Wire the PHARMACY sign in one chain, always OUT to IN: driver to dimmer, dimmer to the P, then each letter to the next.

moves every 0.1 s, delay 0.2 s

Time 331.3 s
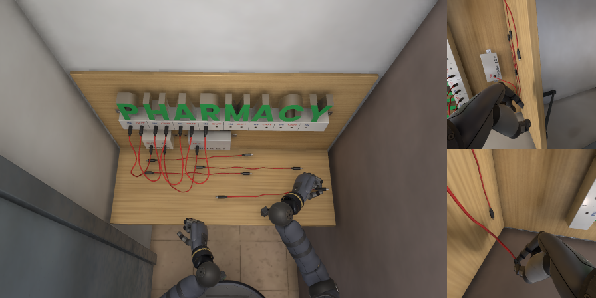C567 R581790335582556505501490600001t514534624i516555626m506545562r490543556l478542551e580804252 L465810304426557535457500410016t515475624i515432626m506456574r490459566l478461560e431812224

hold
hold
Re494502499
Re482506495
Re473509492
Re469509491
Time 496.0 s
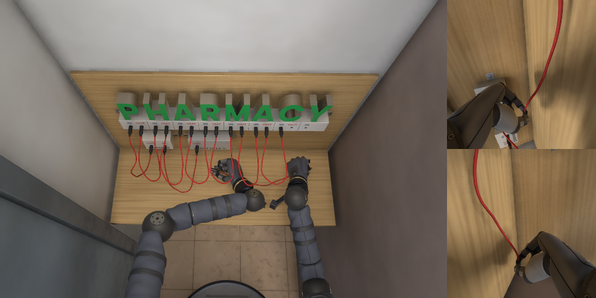C567 R575809357563572530461495592002t513533624i516556626m506545563r490543556l478541551e578806251 L494805353420554527468500405001t514465624i516443625m507455564r490458557l478459552e448761297

R503486480506501500500 L511473463494516507500t502484494i503516493e492484505
R504486481507501501500 L511472462493516506500t502482493i503518492e496483505
R504486483508501501500 L513470462493515506500e501483505
R504487485508502500500 L516468462494515507500
R503488489508502500500 L520465464494515506500e513477506
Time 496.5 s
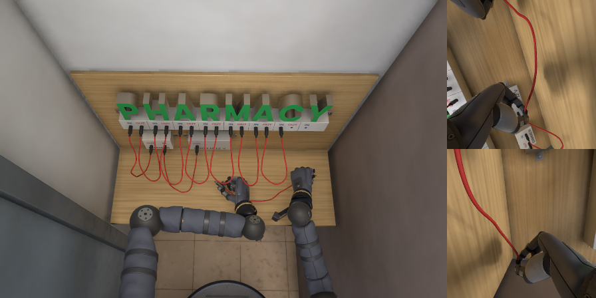C567 R577801347562569538463484591002t513533624i516556626m506545563r490543556l478541551e581808240 L500790333425549545442485420000t514464624i516443625m507455563r490457556l478458551e444753300

R503488492508501500500 L522463466494514506500e520462507
R503489494508501500500 L524462469495512505500e524453506
R504490496508501500500 L526462473496510504500e526453503
R503491497508501501500 L528461476497509504500t503485495i503515494e529453498
R503491498508501500500 L530461479497508503500t502490497i502509497r500499499e529446493
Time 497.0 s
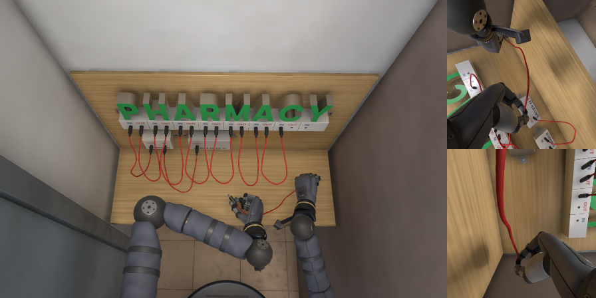C567 R578795342563563546465470589002t513533624i516556626m506545563r490543556l478541551e582810233 L512771315434547559426471440000t514464624i516443625m507455563r490457556l478458551e454733302

R503490498508502500500 L532461483497506502500t501492498i501507498e527441488
R503489498508502500500 L532461486498504501500e528441481
R503488498508501501500 L534460490499503501500i501509497e525444477
R503489498508501501500 L535461493499504501500e523449473
R503489498508501500500 L536463499499506500500e520465477
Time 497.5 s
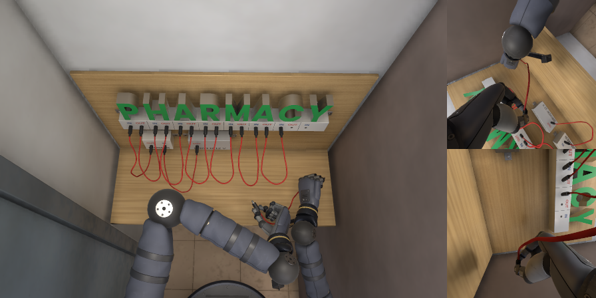C567 R580789341564556553468457584002t513533624i516556626m506545563r490543556l478541551e581811229 L529750306439546565421465450001t515464624i516442626m507455563r490456556l478458551e470703294

R502489499507501500500 L536466507499507500500t501489497i502512496
R501490500506501500500 L533476522498510500500t501487496i502513495
R501492500506501500500 L527487536498513500500t502486495i503515494
R502493500505501500500 L516501545498514500500t502484494i503517493
R501494499504500500500 L507512549498514499500t502482493i503518492
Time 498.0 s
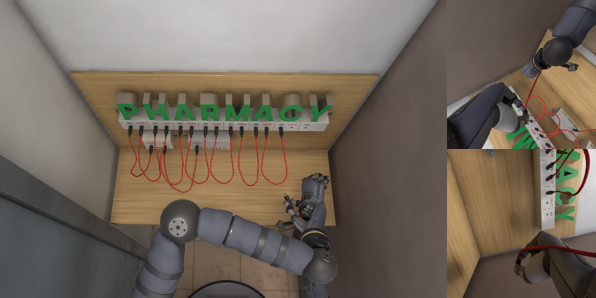C567 R582783341564549559470445578002t513533624i516556626m506545563r490543556l478541551e578812227 L549733311448547571415463462001t514464624i516443625m507455563r490456556l478458551e477694288

R501495499504500500500 L501519551498514499500
R501496500 L498522551499514500500e478521516
R500498500 L498522550499513500500i503517493e481521513
L499521549498512499500e485524512
L499518545499509500500e493522509
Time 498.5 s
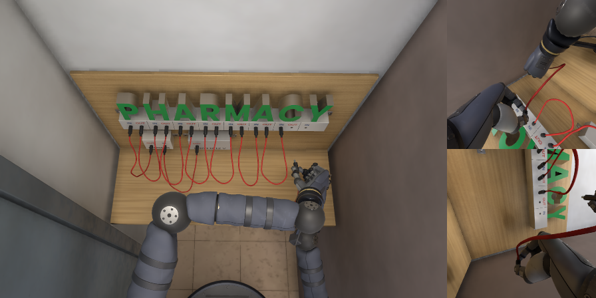C567 R582780341564545562470440574002t513533624i516556626m506545563r490543556l478541551e578812226 L553740338467550580408462486000t514464624i516444625m507455563r490456556l478458551e468705296

L498513539500505500500e499515505
L499508529
L500504519t503485495i503515495
L500502509500501500500t502490497i501509497
L500501503t502493498i501508498
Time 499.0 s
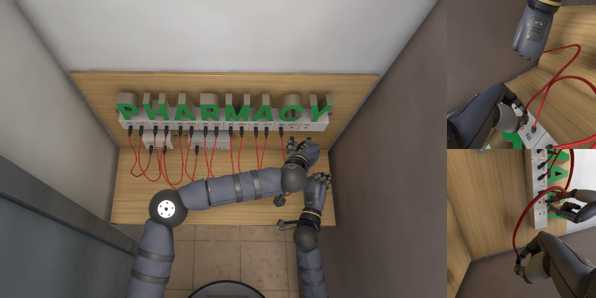C567 R582780340564545562470440575002t513533624i516556626m506545563r490543556l478541551e578812226 L553747358476551582407463496000t514464624i516443625m507455563r490456556l478458551e467713298

Li501508497
Lt502492498
hold
hold
hold
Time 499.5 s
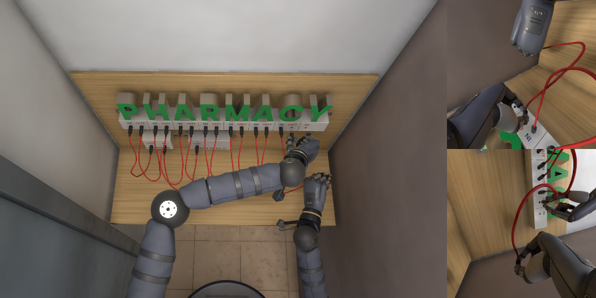C567 R582780340564545562470440575002t513533624i516556626m506545563r490543556l478541551e578812226 L553747360477551583407463497001t514465624i516443625m507455563r490456556l478458551e467713298

L500499501498500500500t502490497i501509497
L500499503497500500500t502489497i501510497
L500499504496501500500t502489496
L500499504496501500500
L500498503496501500500i502511496
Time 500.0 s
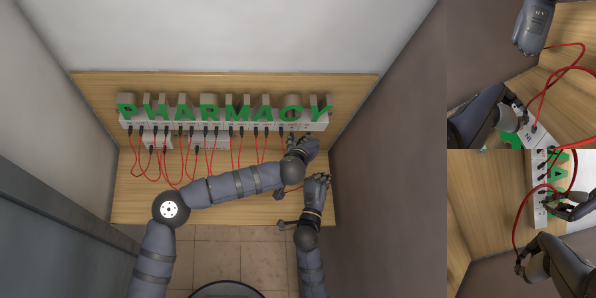C567 R582780340564545562470440575002t513533624i516556626m506545563r490543556l478541551e578812226 L553747361477554581407462498001t515465624i516443626m507455563r490456556l478458551e468714298

L501499503
L500499503
L500500504
L499500505
L499500504
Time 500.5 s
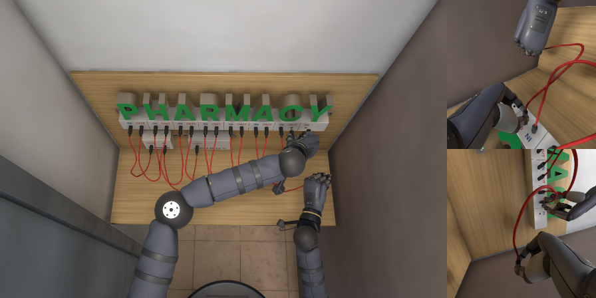C567 R582780340564545562470440575002t513533624i516556626m506545563r490543556l478541551e578812226 L553747363478557579407462501001t515465624i516443625m507455563r490456556l478458551e470714298

Lt502488497i502511496
L499500503t501485496i502514495
Lt502483494i503516493
Lt502481493i503518492
Lt502479492i503521491
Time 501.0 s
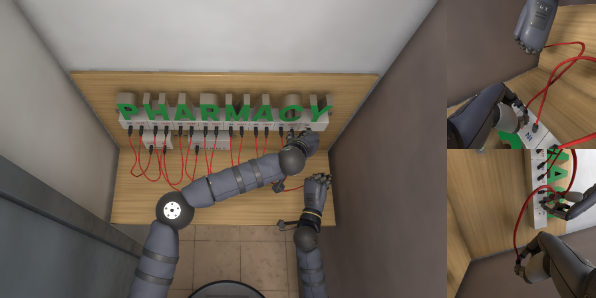C567 R582780340564545562470440574002t513533624i516556626m506545563r490543556l478541551e578812226 L553747363478557579407463501001t515465624i516443625m507455563r490456556l478458551e470714298

Lt502477490i502523489
L499500502499500500500
Lt503477491
Lt504478491
L500501503
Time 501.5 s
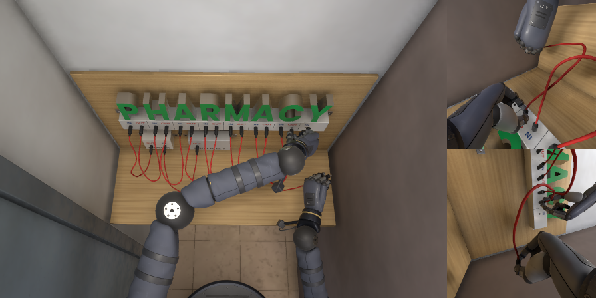C567 R582780340564545562470440574002t513533624i516556626m506545563r490543556l478541551e578812226 L553746364478558579407463502000t514464624i519444625m507455563r490456556l478458551e470714298

L499500505i501522490
L499500507
R500500501 L499501507
L498502507
L498502507
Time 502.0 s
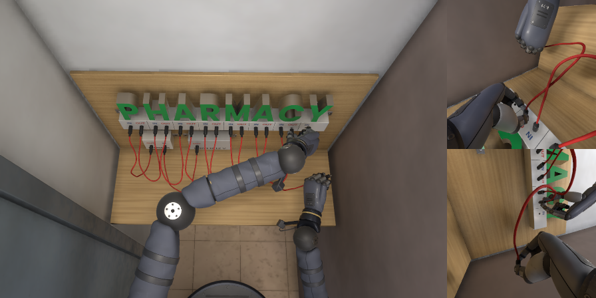C567 R582780340564545562470440574002t513533624i516556626m506545563r490543556l478541551e578812226 L553746364478558579407463502000t515464624i520444626m507455563r490456556l478458551e471715297

Lt504479492
hold
hold
L498501504t501489496i499512495
L499500501500500500500t499500500i500501500
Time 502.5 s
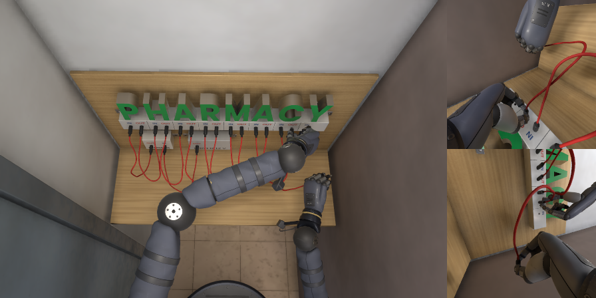C567 R582780340564545562470440574002t513533624i516556626m506545563r490543556l478541551e578812226 L553746364478558579407463502000t516464624i520444626m507455563r490456556l478458551e471715297

L499499499t499501500i500499500
L499499498t500502500i501497500
L499500496502501500500t501503500i501497500
L499502492504501500500
L499503491504501500500t500502500i500498500m500500501r500500501
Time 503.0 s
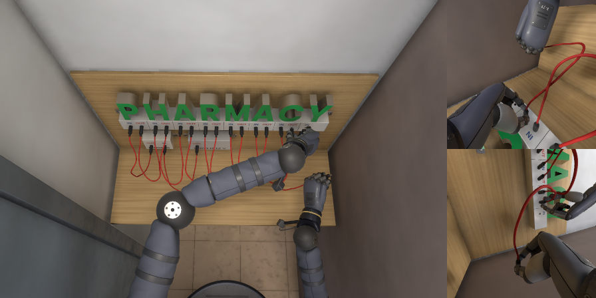C567 R582780341564545562470440575002t513533624i516556626m506545563r490543556l478541551e578812226 L553746364478558579407463502003t515466624i519441626m507455563r490456556l478458551e470714298

L499502492503501500500i498498500m500501505r500501502l500500503
L499501496502500500500i497498500m500502507r500502506l501502505
Li496499499m500502508r500502507l501503506
Lm500500506r500501504l500502503
Li498500500m499500504r500500502l500500502
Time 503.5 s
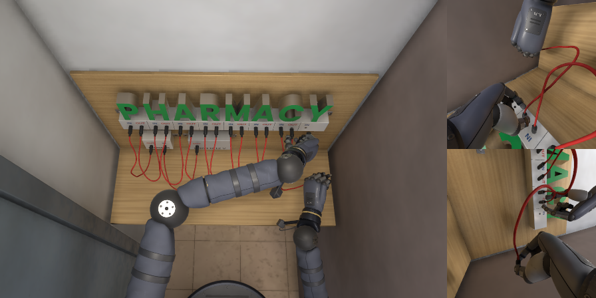C567 R582780340564545562470440575002t513533624i516556626m506545563r490543556l478541551e578812226 L553747361479553582407463501006t516468624i518438626m507456568r490458560l478459555e467714299

Lt499497500i499503500m499499503r500501504l501500503
L499499500t499496500i500504500
L499499501i501505500m500500501r500501503l501501502
Lt500496500i501505500
Lt500497500i500504500
